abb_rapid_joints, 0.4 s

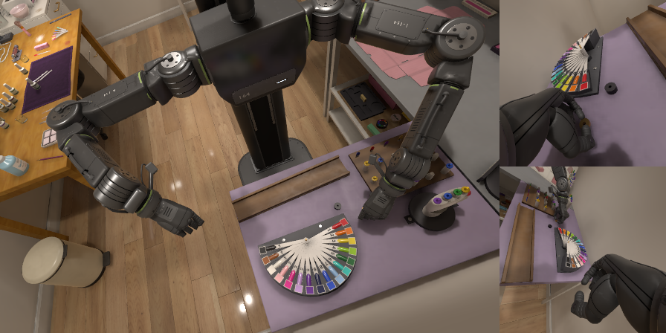R joints 87 90 -84 121 105 -58 -22, 419 -311 211, 0 0 -100, 65 76 0, 6, tips 15 26 91, 15 53 92, 5 37 62, -8 34 56, -18 33 50. L joints 83 49 -116 96 102 -25 -19, 499 153 9, -10 -7 -99, -57 82 0, 5, tips 15 -25 90, 16 -50 91, 6 -36 58, -8 -34 52, -18 -33 47. Torso joints 691. Base. Camera 684 -107 809, -51 -2 -86, 30 93 -20
T_ROB_R: MoveAbsJ [87.2,90.2,-84.0,121.1,104.6,-57.7,-21.8], vmax, fine, tool0;
T_ROB_R: g_MoveTo 5.8;
T_ROB_R: Set_thumb [14.7,26.3,90.9];
T_ROB_R: Set_index [14.9,52.7,91.9];
T_ROB_R: Set_middle [5.1,36.8,62.4];
T_ROB_R: Set_ring [-8.3,34.0,55.6];
T_ROB_R: Set_little [-17.7,33.2,49.6];
T_ROB_L: MoveAbsJ [83.5,49.2,-115.9,96.2,101.9,-24.6,-18.5], vmax, fine, tool0;
T_ROB_L: g_MoveTo 5.5;
T_ROB_L: Set_thumb [14.9,-25.3,90.2];
T_ROB_L: Set_index [15.6,-50.3,91.5];
T_ROB_L: Set_middle [5.7,-36.4,58.3];
T_ROB_L: Set_ring [-8.2,-33.9,51.9];
T_ROB_L: Set_little [-17.9,-33.3,47.2];
Set_torso [691.3];
Set_base [0.0,0.0,0.0];

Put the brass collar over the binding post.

T_ROB_R: Set_thumb [14.7,26.4,90.9];
T_ROB_R: Set_index [14.9,52.5,91.8];
T_ROB_R: Set_middle [5.0,36.9,61.9];
T_ROB_R: Set_ring [-8.3,34.0,55.1];
T_ROB_R: Set_little [-17.9,33.3,49.3];
T_ROB_L: MoveAbsJ [83.9,49.6,-115.8,96.7,101.6,-25.0,-18.0], vmax, fine, tool0;
T_ROB_L: g_MoveTo 0.0;
T_ROB_L: Set_thumb [14.7,-28.2,89.3];
T_ROB_L: Set_index [16.0,-47.8,90.5];
T_ROB_L: Set_middle [5.7,-36.4,57.8];
T_ROB_L: Set_ring [-8.5,-34.7,51.2];
T_ROB_L: Set_little [-17.7,-33.2,46.8];
